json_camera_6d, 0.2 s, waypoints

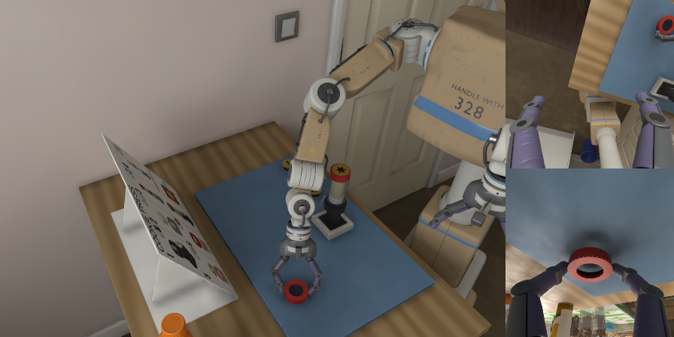R 111 309 1077, -2 96 26, 100 4 -7, 58, tips 0 -37 146, 0 37 147. L 428 141 819, 2 76 65, -76 -41 50, 126, tips 0 75 146, 0 -74 147. Base. Camera 978, -2 -76 -65
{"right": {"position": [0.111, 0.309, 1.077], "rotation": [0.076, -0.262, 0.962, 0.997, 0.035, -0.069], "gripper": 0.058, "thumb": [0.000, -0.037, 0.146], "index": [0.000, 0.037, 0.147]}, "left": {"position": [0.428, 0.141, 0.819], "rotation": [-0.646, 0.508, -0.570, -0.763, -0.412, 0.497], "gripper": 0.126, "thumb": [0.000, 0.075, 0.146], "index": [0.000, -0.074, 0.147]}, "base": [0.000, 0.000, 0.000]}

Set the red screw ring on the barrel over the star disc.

{"right": {"position": [0.110, 0.290, 1.061], "rotation": [0.074, -0.268, 0.961, 0.997, 0.034, -0.067], "gripper": 0.043, "thumb": [0.000, -0.033, 0.145], "index": [0.000, 0.030, 0.146]}, "left": {"position": [0.428, 0.142, 0.819], "rotation": [-0.646, 0.508, -0.571, -0.764, -0.413, 0.497], "gripper": 0.126, "thumb": [0.000, 0.075, 0.146], "index": [0.000, -0.074, 0.147]}, "base": [-0.001, 0.000, -0.001]}
